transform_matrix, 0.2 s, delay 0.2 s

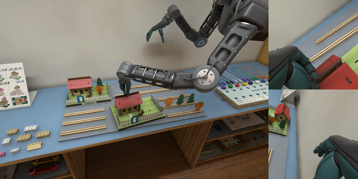R 459 -160 356, 0 0 -100, 100 0 0, 96, tips 15 -12 123, 21 106 124, 4 106 125, -13 107 122. L 549 277 155, -6 6 -100, -47 88 8, 7, tips 15 -35 124, 21 -56 124, 3 -57 123, -10 -40 67. Base. Camera 310 996 705, 21 -80 -57, -96 -26 0
right matrix: 0.000 1.000 0.000 0.459 1.000 0.000 0.000 -0.160 0.000 0.000 -1.000 0.356; gripper: 0.096; thumb: 0.015 -0.012 0.123; index: 0.021 0.106 0.124; middle: 0.004 0.106 0.125; ring: -0.013 0.107 0.122
left matrix: -0.880 -0.471 -0.058 0.549 -0.474 0.879 0.061 0.277 0.022 0.081 -0.996 0.155; gripper: 0.007; thumb: 0.015 -0.035 0.124; index: 0.021 -0.056 0.124; middle: 0.003 -0.057 0.123; ring: -0.010 -0.040 0.067
base: 0.000 0.000 0.000

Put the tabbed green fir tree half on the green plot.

left matrix: -0.881 -0.470 -0.057 0.541 -0.473 0.879 0.061 0.274 0.021 0.081 -0.997 0.173; gripper: 0.020; thumb: 0.015 -0.029 0.124; index: 0.023 -0.065 0.125; middle: 0.006 -0.063 0.125; ring: -0.010 -0.040 0.066
